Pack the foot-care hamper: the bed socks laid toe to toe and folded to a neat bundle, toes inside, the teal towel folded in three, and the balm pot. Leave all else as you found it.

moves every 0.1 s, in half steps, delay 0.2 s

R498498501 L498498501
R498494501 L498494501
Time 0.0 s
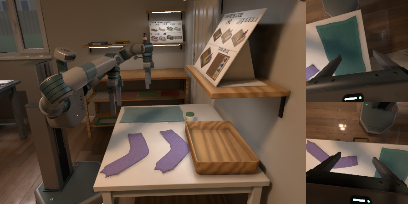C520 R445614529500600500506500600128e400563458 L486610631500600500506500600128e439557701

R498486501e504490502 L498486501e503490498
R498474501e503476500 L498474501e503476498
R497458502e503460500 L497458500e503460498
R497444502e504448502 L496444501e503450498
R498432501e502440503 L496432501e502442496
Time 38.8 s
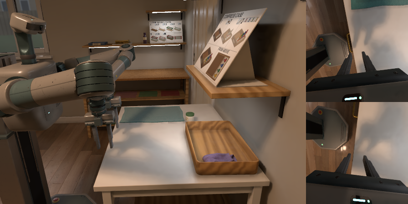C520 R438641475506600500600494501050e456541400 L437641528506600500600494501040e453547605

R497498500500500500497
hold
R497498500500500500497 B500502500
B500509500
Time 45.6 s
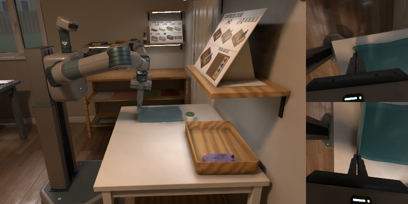C520 R474631579484599500599516500004e458540501 L473630632484599500599516500004e456544711

R587564500500500537500 L590566500500500537500e547584403
R570574500499500528500 L573574501502500529500e539582406
R552572499499500518500 L553574501502500519500e527568422
R537564500500498513518 L537566503501502512518
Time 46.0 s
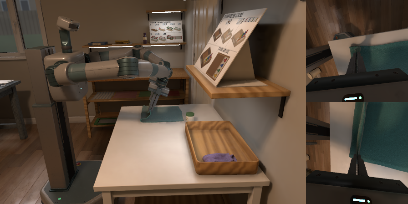C520 R491638580460592501592540500004e465553512 L491638632460592499592540500004e463556699

R526546498 L524546502
R517528500498500501530 L517526502501500502527
R522512499498500484500 L523510500501500484500
R534502499497500462510 L534502502503500463510
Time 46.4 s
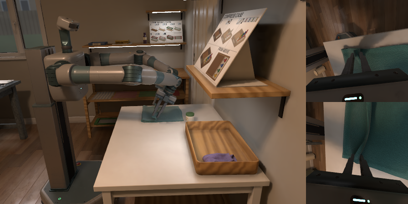C520 R497648580453588501588547501034e468564522 L497648632453588500588547500034e467565688

R552494499498500444500 L551494502501500444500
R566488501501500434494e485438456 L564490499501500434494e483448548
R586476501502500439500 L586478498499500438500e487452530
R608464502502500449500 L609466499499500448500e497462500
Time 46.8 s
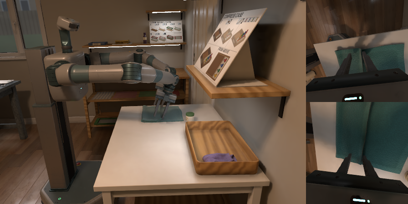C520 R503649579471596499596529500044e468561520 L503648632471596501596529500043e466563691

R625464507502500466500 L625464504499500466500
R631474515501500484500 L630474510499500486500
R618488522500500497500 L619486516499500498500
R601494525499500506500 L602494519499500506500
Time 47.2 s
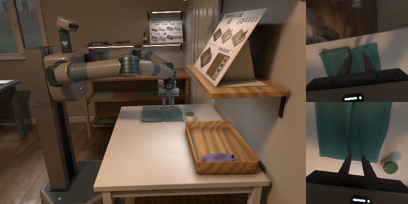C520 R521644580497600500600503500038e467553518 L521644632497600500600503500038e465556694

R582496526500500507500 L582494519500500507500
R553496521 L554496515
hold
hold
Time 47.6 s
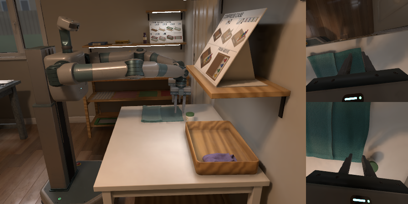C520 R538643584495600500600505500038e470559535 L538643635494600500600506500038e468561681

R498498501500500500500
hold
hold
R497498500
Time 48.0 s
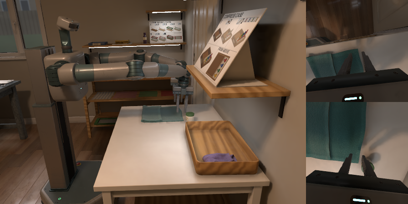C520 R540643585494600500600506500038e471562541 L540643636494600500600506500038e469563676

hold
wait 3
R494498499
R493498498 L494498499
hold
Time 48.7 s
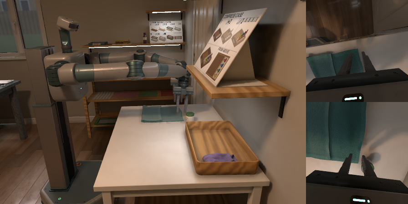C520 R540643585494600500600506500038e471562542 L540643636494600500600506500038e469563676

hold
hold
R493526500 L487526502
R490554503 L478552501498500501500e499528508
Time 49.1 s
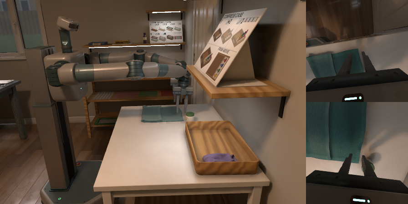C520 R540643584494600500600506500038e471562541 L540643636494600500600506500038e469563677

R490566503 L477564502e500532507
R494556502 L486554501
R496534501 L493534500
R494518499 L496518501
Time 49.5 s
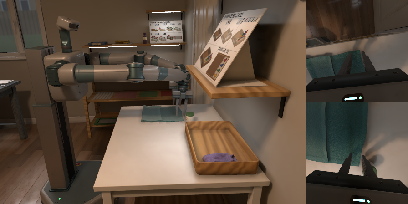C520 R539650585494600500600506500038e471565541 L537650636494600500600506500038e469565679

L497506500
R494502499500500500492 L497502500500500500492
R494504499498500501500 L494502499
R492502499500500503492 L492502499500500503492
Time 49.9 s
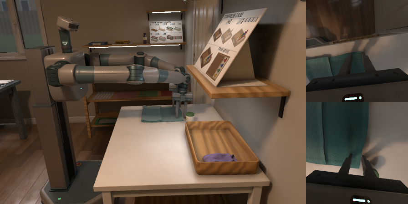C520 R539653585494600500600506500036e471568542 L537653636493600500600507500034e469567679

R489504498499500506500 L487502500501500504500
R487504500500500507492 L487504500500500507492
R486504498500500510500 L486502501500500510500
R484504499500500513494 L486504501500500513494
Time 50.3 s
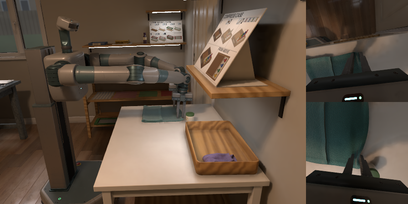C520 R538653585492600500600508500014e471568542 L536653636492600500600508500014e469568678

R484504499500500513500 L486504501500500513500
R484504499499500508497 L484504499502500509497
R486504498
hold
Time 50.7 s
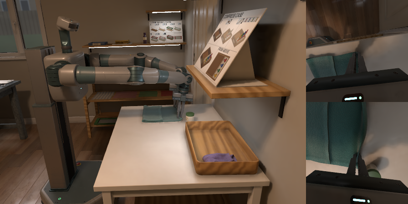C520 R537653585486599500599514500006e471570547 L535653636486599499599514500005e469569675

hold
R493504498501500502497 L494504502498500501497
hold
hold
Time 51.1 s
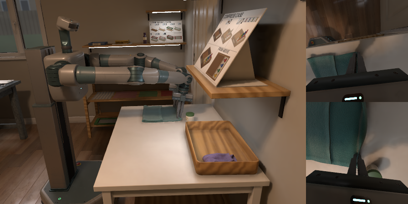C520 R536653585485599500599515500005e471571547 L534653636485599500599515500005e470569675

hold
R484476499499500496500 L486476501502500496500
R474448499498500491500 L476448501501500492500
R460418497498500484500 L463418500501500484500e486430578
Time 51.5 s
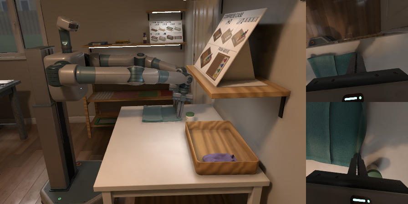C520 R536653585484599500599516500005e471571547 L534653636484599499599516500005e469570675

R448402497500500480500 L452402499500500480500e477418590
R433402497500500477500 L434402499500500477500e467414597
R419410498502500476500 L420412500499500476500e462416596
R402426499502500473500e465404403 L404426499500500473500
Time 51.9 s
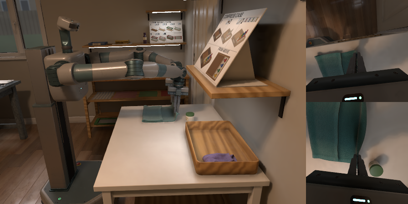C520 R530642585493600499600507500004e470559534 L528642636493600500600507500004e467560686

R387438499502500469500 L392438498497500470500
R378460496501500464500 L382460498499500466500
R373490497501500457500 L376490500499500458500
R376522498501500454500 L380522500501500454500
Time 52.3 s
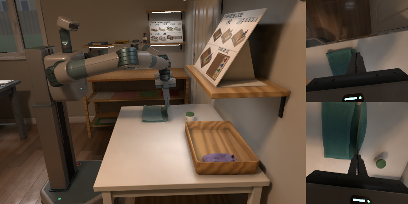C520 R515630585510600499600490500004e465543517 L514630636510600500600490500004e460546702

R384546499501500454500 L389546498501502454500
R398560501501500462500 L402560496499502461500
R416568501503500470500 L419568495497500470500
R436568501502500479500 L438570497499500478500e515554496
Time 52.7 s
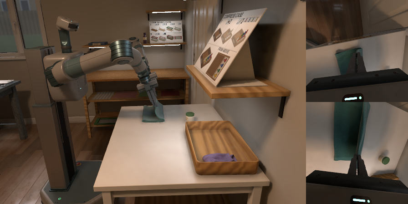C520 R496633584535594499594465500004e460534509 L495633636534594501594466500004e454542714

R453564500501500484500 L453564497499500486500e516552488
R467548500500500490518 L466548498500500490518
R477528500 L476528498
R474510499500500510516 L477510500500500507519
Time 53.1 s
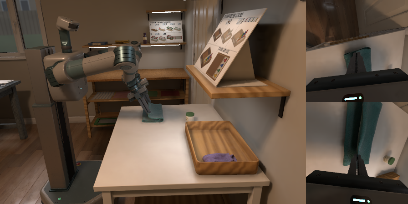C520 R486644584546589500589454500005e462541511 L486644636545589500589455500004e456549714

R464500499498500531500 L464500499501500532500
R449494498499500553510e488472484 L448494501501500552510
R434490499501500564500e487474482 L433488500499500566500
R434474502499488563520e487478480 L433472497495488564520
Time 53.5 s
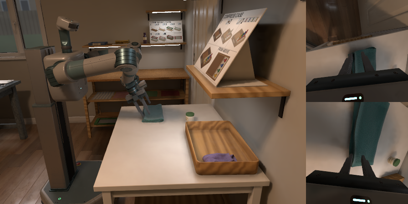C520 R482647584539592499592461500044e463543512 L481647636539592500592461500044e456552714

R445452503498466554500 L446452495493466555500
R470444503497442540500 L471444494491442539500
R492460499500422523500 L494460495492422523500e496482501
R515482494502406509500 L515482494491408512500e497492502
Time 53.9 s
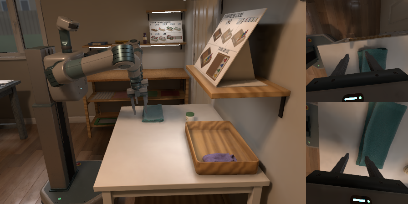C520 R472643584507600500599493510064e461539509 L472642636507600500599493510064e455546715

R533498490506394501500 L534498492492396506500
R548504484508386497500 L548504491492388506500
R558506481509382496500e496538468 L557506490492384506500
R563506481511384494500e495536466 L563506488490386507500
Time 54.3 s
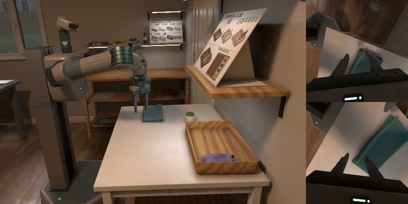C520 R475639584500600502582499557064e460540505 L475639635500600496582502558064e454544715

R562506483511390492500 L564506489490390507500
R558504484510404490500 L558506491490404507500
R548504487508420491500 L548504491492420506500e507510490
R536502491507442492500 L535502494494442505500
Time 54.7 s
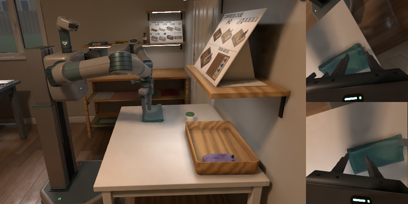C520 R485640581499600508532492594064e459545499 L485640633499600491532509594064e455546714

R518502494504464495500 L519500496497466502500
L509498498
hold
hold
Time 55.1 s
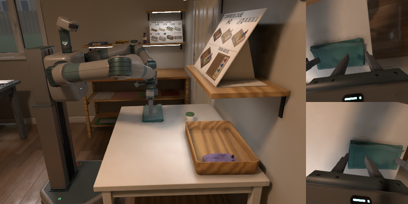C520 R491641579500599512501488599064e458550496 L491641632499599488501512599064e455547713

hold
hold
hold
R500498500
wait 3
R504530495500502500500 L502530496
R507560490e508536504 L505560494
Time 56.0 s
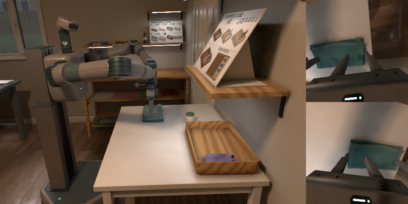C520 R491641579500599512499488599064e458550496 L491641632500599488500512599064e455547713

R506572488e508540504 L505572494
R504560492 L505560496
R500536497 L500536497
R497518500 L497520500
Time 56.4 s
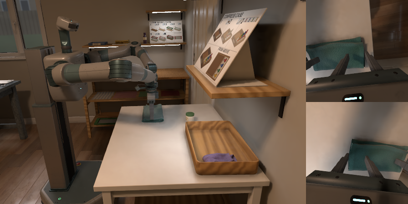C520 R492648578500599512500488599064e459554497 L492648632500599488500512599064e457551712

hold
R497506500500500500492 L497504500502500499492
R497506502503500500500 L497504500500500500500
R498506504506500501492 L498504497497500500500
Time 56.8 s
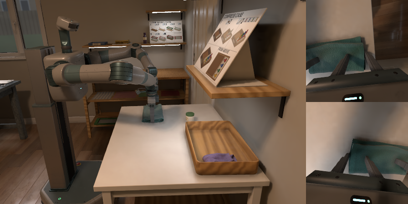C520 R492652578500599512500488599064e459556497 L492653632500599487500513599064e458554711

R496504505508500501500 L498502497493500500492
R496504505508500501492 L498502494491500502500
R498504507511500502500 L498502494490500500492
R498504507513500500492 L498504494488500501500
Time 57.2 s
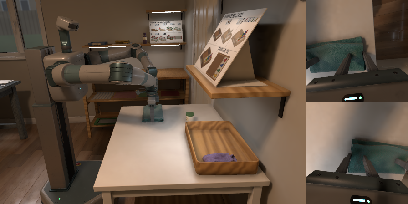C520 R492652578500599514500486599049e459557496 L492653631500599486500514599048e458555712

R498504507513500500500 L498502494487500500492
R498504507513500500492 L498504491487500500500
R499506508 L498504494492500499492
R498504507506500501492 L498504491
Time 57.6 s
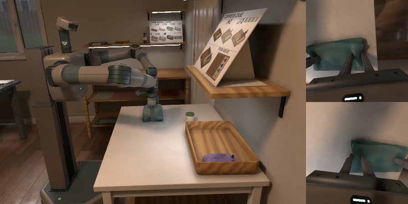C520 R492652579500598520500480598034e458559493 L492652630500598479500521598033e456557715

R498504507 L497504492498500501492
R498504507500500500492 L497504492
L496504495500500500492
R497506502500500500495
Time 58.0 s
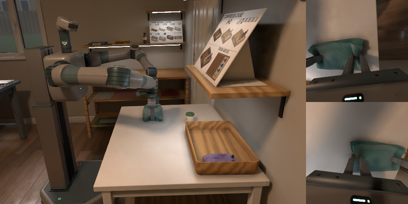C520 R492652581500597524500476597019e457560491 L492652629500597476500524597019e455558716

R497506502 L497506500500500500494
R497504500500500500496 L497504500
R500494500498500497500 L500494500503500498500
R504478502494502492496 L504478499507500492500e505474486
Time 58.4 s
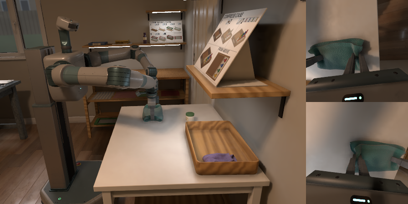C520 R492652581500597525500475597011e457560492 L492652628501597475500525597014e456558716

R511452502489502486500 L512454499511498484494e504452482
R518428501486504478500 L516430498513496478500e502434479
R521410502485504474500 L520410500515496474500e497422480
R521404502484504472500 L520404497517496472500
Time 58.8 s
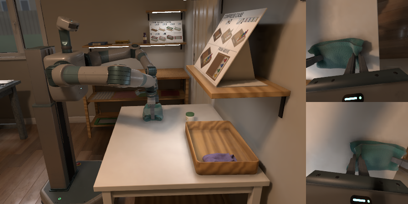C520 R493650581504597522500478597010e457558492 L493650628504597478501522597012e456555715

R520412500485502474500 L519412498516498475495
R517428500487502480500 L517428500513498480500
R510454500490502487500 L512454499508498487500
R506476501
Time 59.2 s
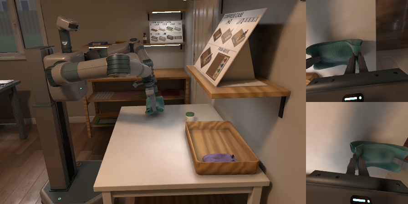C520 R497636582518597514499486599010e457546495 L497636628518597486501514599011e455542712

L500490500502500496500
R500496500499500498500 L498496501
hold
R497498500
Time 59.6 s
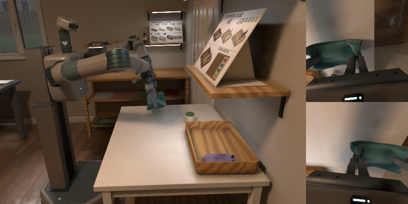C520 R498630582523597510499489599010e457542497 L498630628524597489501511599011e455538711

hold
hold
hold
L500500500
hold
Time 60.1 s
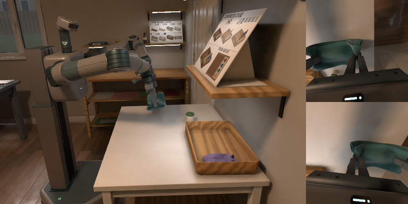C520 R499630582524597511499489599010e457542497 L498630628524596489501511599011e455538711

hold
L498498501
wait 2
B500498500
B500491500
B501480499
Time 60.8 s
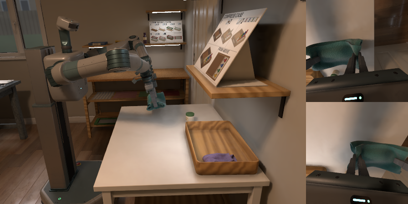C520 R499630582524597511499489599010e457542497 L499630628524596489501511599011e455538711

B501469499
B502459499
B502451498
B502444498
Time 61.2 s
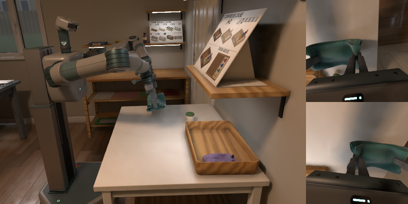C520 R499630575524597510499490599010e457542490 L499630621524596489501511599011e455538703

B502438498
B502434498
B502431497
B502430497
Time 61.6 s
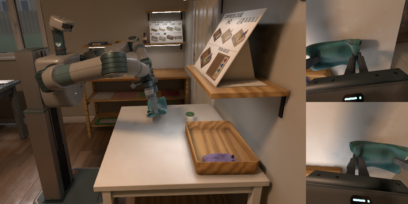C520 R500630551524597510500489599010e457542466 L500630597524596489502511599011e456538680

B503430498
B503433498
B502437498
B502443497
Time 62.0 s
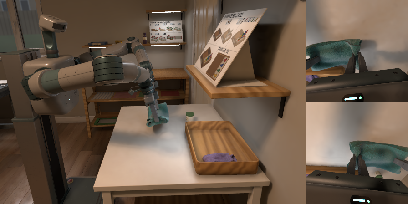C520 R500630520524597510500489599010e457542436 L501630566524596489503511599011e458538650

B502449498
B501458498
B501467499
B501477499
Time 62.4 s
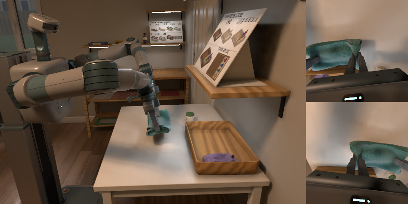C520 R501630494524596510501489599010e457542411 L502630540524596489503510599011e460538624

B501487500
hold
hold
hold
